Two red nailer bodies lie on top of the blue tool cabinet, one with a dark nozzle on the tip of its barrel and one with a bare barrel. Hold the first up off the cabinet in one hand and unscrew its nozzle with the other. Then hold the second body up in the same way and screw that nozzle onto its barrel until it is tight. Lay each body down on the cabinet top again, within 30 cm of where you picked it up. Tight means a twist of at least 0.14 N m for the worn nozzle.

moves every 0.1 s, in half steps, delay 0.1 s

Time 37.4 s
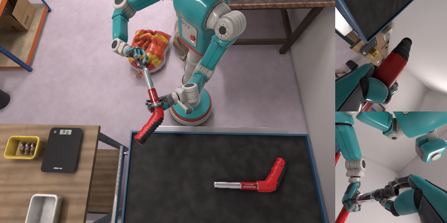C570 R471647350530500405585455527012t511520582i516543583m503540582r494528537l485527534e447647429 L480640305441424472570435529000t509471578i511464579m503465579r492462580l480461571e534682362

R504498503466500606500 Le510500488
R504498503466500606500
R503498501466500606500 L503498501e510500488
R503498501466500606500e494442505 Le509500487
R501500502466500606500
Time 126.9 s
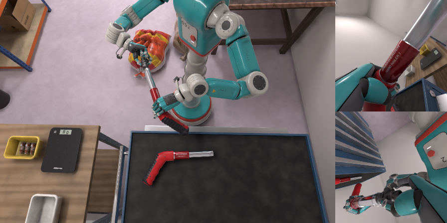C570 R472647350530501405591530529011t509520581i515538582m504544582r493528537l486528534e453661424 L484650305450582472575558531000t510475579i514463581m503466579r492462577l482446572e567647326

R504498503534500394500 L499498507
R504498503534500394500t502513496m500492497
R503496501534500394500
R503496501534500394500
R501496502534500394500
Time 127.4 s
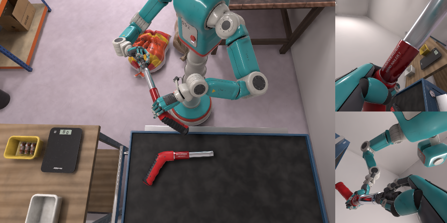C570 R473647351530500405573435523011t509519582i515537582m504543582r493528537l486528534e462671427 L484650305450582472575558531000t510475579i514463581m503466579r492462577l482446572e566647326

R501496502534500394500
R501496502533502392500
R501496502533502392500
R501498502534500394500
R500498500534500394500
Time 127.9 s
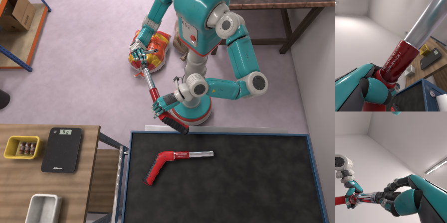C570 R473646351530500405486401496012t510519582i515538582m505543582r493528537l486528534e474680433 L484650305449582472575558531000t510475579i514463581m503466579r492462577l482446572e566648326

R498498501534500394500i499498499m499493498
R498498501534500394500
R500498500536500393500e532510470
R500500500536500393500e505500462
R500500500534500394500e471488456
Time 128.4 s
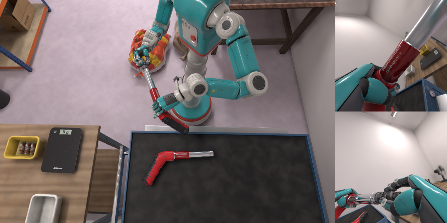C570 R472646350531500405413459472012t511519582i515538582m504543582r493528537l486528534e484684432 L484650305450581472575558531000t510475579i514463581m503466579r492462577l482446572e566648326

R498500501534502394500e451478446
R499500503528502417500t499513496i500497499e456478453
R502498504514502457500
hold
hold
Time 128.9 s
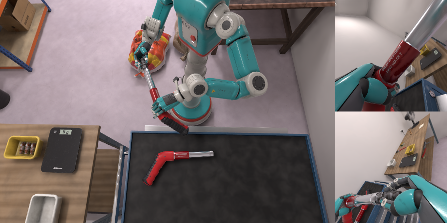C570 R471646350530500405411537472012t510519582i515538582m504543582r493528537l486528534e477681422 L484650305450582472576558531000t510475579i514463581m503466579r492462577l482446572e566648326

L501496506
hold
R499500503
R498500505
R498498510
R499498512
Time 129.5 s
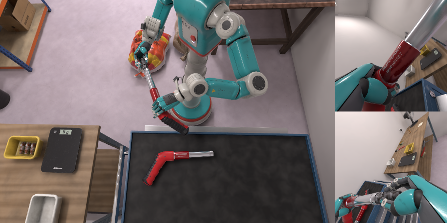C570 R471646350530500405412538472011t510520582i516538582m504543583r493528537l486528534e477681423 L484650305449581472575558531000t510475579i514463581m503466579r492462577l482446572e566648326

R497498513t499512496m500492496
R497498513
R497500513
R498500510
hold
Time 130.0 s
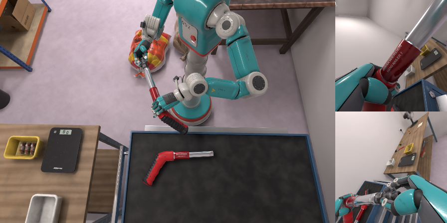C570 R471646352530500405412538472011t510520582i516538582m504544583r493528537l486528534e476681424 L484650306449581471575558531000t511475579i514463581m503466579r492462577l482446572e566648326

R499498507500500500500
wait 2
Rt499506498i500499499m500495498
Rt500499500i500501500m500499500
Rt500498500i500502500m500502500
Rt500496500i500504500m500504500
Rt500490500i500512500m500510499r500500501l500500501
Rt500490500i500513501m500511499r500498502l500500502
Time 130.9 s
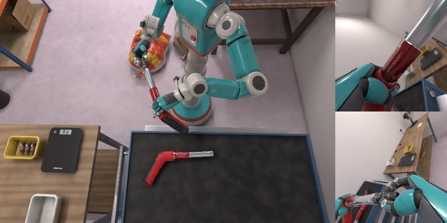C570 R471646353530500405412538472018t510517582i516542582m504549583r493528537l486528534e476681424 L484650306449581471575558531000t510475579i514463581m503466579r492462577l482446572e566648326

Rm500507499r500499504l500499502
Rm500501500r500499502l501498504
Rm500498500r500500502
Rm500497500l500500502
R502500504r500500501l500500501
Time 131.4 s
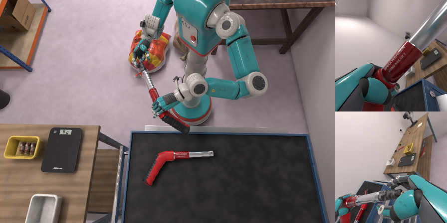C570 R471646353530500405412538472037t509508582i516553583m504556583r493527541l486526538e476681424 L484650305450581471575558531000t510475579i514463581m503466579r492463576l482446572e566648326

R504502503r500500501l500500501
R504502503493500521500r500500501
R500500504479500562500r500500501
R500500504470500593500r500500501e496500563
R500500504467500604500r500500501
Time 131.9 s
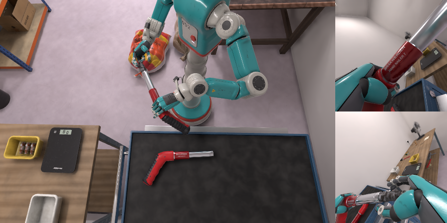C570 R471646353530500405405498470036t510508582i516553583m504554582r493526543l486526539e477681432 L484650305450581471575558531000t510475579i514463581m503466579r492463576l482446572e566648326

R502500504465500605500 Lt505475485l501501500
R502498504465500605500
R504498503467498604500
R504498503467498604500
R502498504467498604500
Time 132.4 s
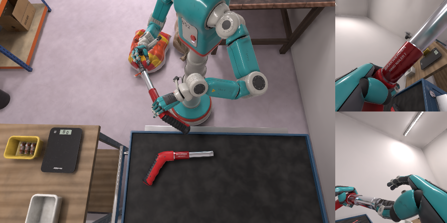C570 R471646353530501405442421481036t510508582i516553583m504554582r493526543l486526539e479682437 L484650305450581471575558531000t510475579i514463581m503466579r492464576l483446572e566648326

R500498504465498605500
R502498504465498605500 Lr500501500
R503498505466498602500
R503498505467500604500e459476462
R501498506467500604500
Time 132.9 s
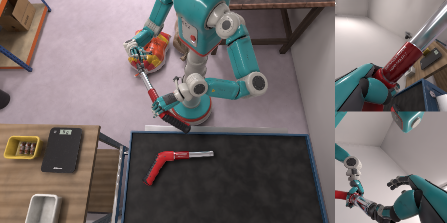C570 R471647353530500405532406510036t510508582i516553583m504554582r493526543l486526539e475681429 L484650305450581471575558531000t510475579i514463581m503466579r492464576l483446572e566648326

R500498504467498604500
R502498504467498604500
R502498504467500604500
R502498504467500604500
R502498504467500604500
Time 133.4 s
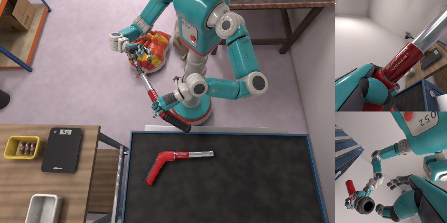C570 R471647353530500405595488530036t510508582i516553583m504554582r493526543l486526539e461670422 L484650305450581471575558531000t509475579i514463581m503466579r492464576l483446572e566647326

R500498504467500604500
R500498504467500604500e476470496
R502498504466500602500
R502498504468500601500
R500500504469500603500
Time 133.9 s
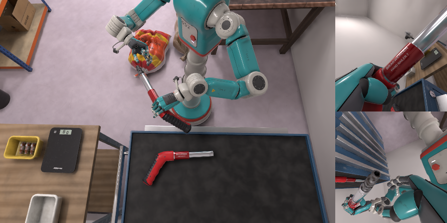C570 R471646353530500405568570521036t510508582i516553583m504554582r493526543l486526539e456663423 L484650305450581471575558531000t509475579i514463581m503466579r492464576l483446572e566647326

R500500504467500604500
R502498504467500604500
R502498504467500604500
R499498503466500602500 Lr500500501l499500500
R502498499473500580500t500504500i500498500m500499500
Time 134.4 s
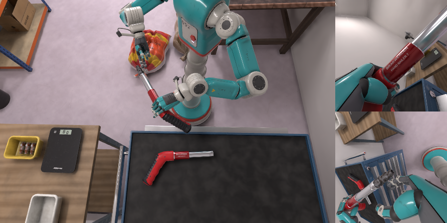C570 R471647353530500405481598494036t510508582i516553583m504554582r493526543l486526539e452658426 L484650305450581471575558531000t509475579i514463581m503466579r492464576l483446572e566647326

R504498491487500540500t501509499i500495499m500496499r500500499l500500499
R504498489t500503500i500498500m500499500r500500501l501500500
R502500495t500507500i500496500m500496500r500500499
Rt500497501i500501500m500499501r500500501l500500501
Ri500501500
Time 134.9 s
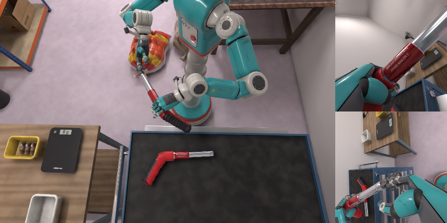C570 R472647350530500405455588486025t510515582i516549583m504551582r493526543l486526539e452659425 L484650305450581471575558531000t509475579i514463581m503466579r492463577l482446572e566647326

hold
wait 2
R498498505
hold
hold
Lt506474485r500502499l501501500
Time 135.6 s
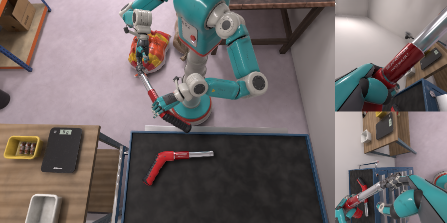C570 R472646351530500405456588486030t510511582i516550583m504551583r493526544l486526540e452659426 L484650305450581471575558531000t509475579i514463581m503466579r492463577l482446572e566647326

hold
hold
R499500507
R496500515
R494498523
R492498529
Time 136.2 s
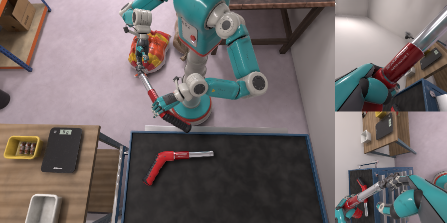C570 R471647352530500405456588486030t510511582i516551583m504551583r493526544l486526540e452659427 L484650305450581471575558531000t510475579i514463581m503466579r492464577l483446572e566647326

R491498531
R491498531
R495498525
R496500520
hold
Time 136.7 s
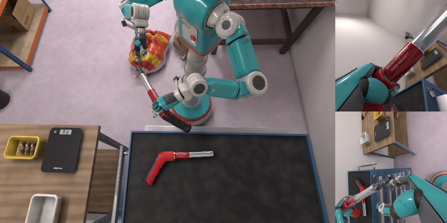C570 R469646359530500405456589486030t510511582i516551583m504551583r493526544l486526540e451657435 L484650306450581471575558531000t510475579i514463581m503466579r492464577l483446572e566647326

hold
hold
Rt500498500i500502500m500502500 L502498504503502501500
L502498504505504502500
L502500504505506502500
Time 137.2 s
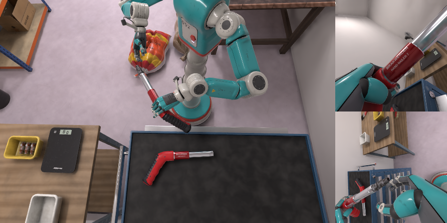C570 R469647360530500405456589486032t510510582i516552583m504552583r493526544l486526540e451657437 L484650306449581473576558531000t510475579i514463581m503466579r492464577l483446572e566647326

L501500502508506503500
L501500502510508502500
L501500502510508502500
L501500502508508503500
L501500502508508503500
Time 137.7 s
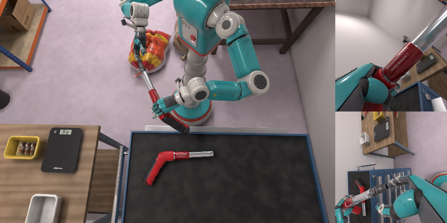C570 R469647360530500405456588486034t510509582i516552583m504553583r493526544l486526540e451657437 L483651305446582482576557530000t510475579i514463581m503466579r492464577l483446572e567646326

L501500502508508503500
L501500502508508503500
L501498502508506503500
L502498504505504502500
R504498498
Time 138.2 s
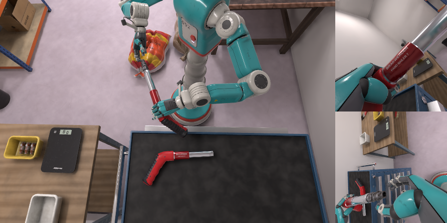C570 R469647360530500405456588486034t510509582i516552583m504553583r493526544l486526540e451657437 L483651305443581491577557529000t510475579i514463581m503466579r492464577l483446572e568646326

R504498491t500501500i500499500m500499500
R507500483
R509500478t500502500
R512500474t500501500m500499500
R510498475t500502500i500499500 L502496504
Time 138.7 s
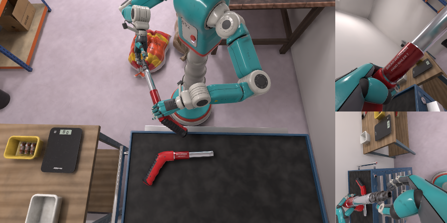C570 R470647355530500405456588486031t510511582i516552583m504552583r493526544l486526540e452658432 L483651305442581492577557529000t510475579i514463581m503466579r492464577l483446572e568646326

R508498480t499500500
R505498488t499500500
R503498496
hold
hold
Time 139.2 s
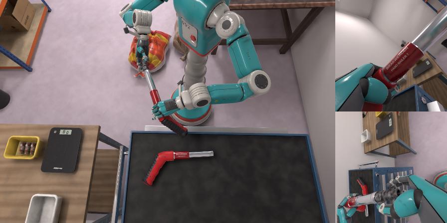C570 R472647350530500405456588486030t509511582i516551583m504551583r493526544l486526540e452659425 L483651305442581492577557529000t510475579i514463581m503466579r492464577l483446572e568646326

R502502504t501500500
R502504504t501505500i500495500m500495500
hold
R502500504t500505500i500495500m500494500
Rt500505500i500495500m500494500
Rt500505500i500495500m500494500
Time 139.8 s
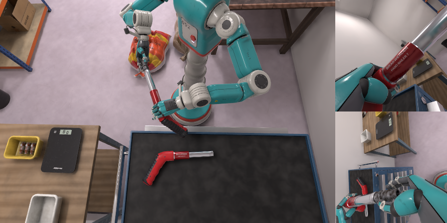C570 R472647350530500405456588486020t510516582i516545583m504546583r493526544l486526540e452659426 L483651305442581492577557529000t510475579i514463581m503466579r492464577l483446572e568646326

Rt499500500i500495500m500499500
Rt500500499i500494500m500500499
Rt500507498i500498499m500496498
Rt501514497i499498499m500493498r500500499l500500499
Rt501515496i499497498m500493498r500500498l501500498
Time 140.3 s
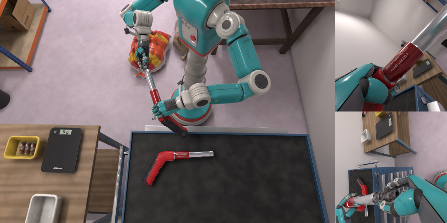C570 R472647351530500405456589486017t510516582i516541583m504544583r493526544l486526540e452659426 L483651305442581492577557529000t510475579i514463581m503466579r492464577l482446572e568646326

R500498504501500493500t501513497i499495498
R500500504514500457500t500511497i499494498m500492497r500500498l501500498
R499500503526500418500r500500498
R501498502531500397500t499510497i499496499l500500498
R502498504534500394500e512514479 L500498504502500499500
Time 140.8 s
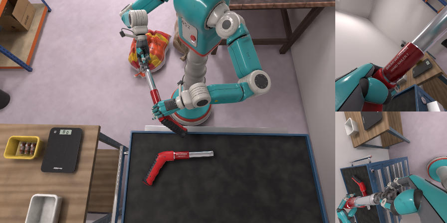C570 R472647350530500405484599495012t510519582i515539582m504544583r493526541l486526537e453659424 L483651305442581492577557529000t510475579i514463581m503466579r492464577l483446572e568646326

R502498504534500394500t502510497i500498500m499492497r500500498l500500498
R502498504534500394500
R502498504534500394500
R502498504533500392500
R502498504533500392500
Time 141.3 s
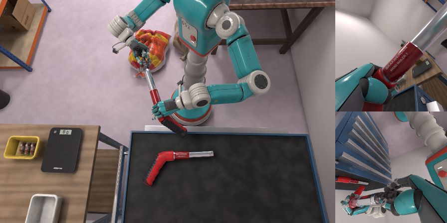C570 R472647350530501405578557525012t510520582i516539583m503544583r494526539l486526535e457665420 L483651305443581492577557529000t510475579i514463581m503466579r492464577l482447572e568646326

R500500504534500394500
R500500504532500394500
R502498504532500394500 Lt504474483i499516493r501502499l499502500
R502498504534500394500e546538502
R502498504534500394500
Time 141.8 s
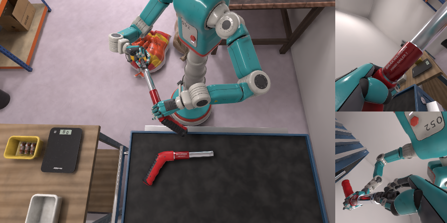C570 R472647350530500405587459527012t510519582i516539583m503543583r494526539l486526535e467674421 L483651305443582492577557529000t510475579i514463581m503466579r492465576l482448572e568646326

R502500504534500394500 Lt505474484i500516492l500502500
R500500504532500394500
R500498504532500394500 Li500515493l501502500
R500498504534500394500 Li500513495l501502500
R500500504534500394500
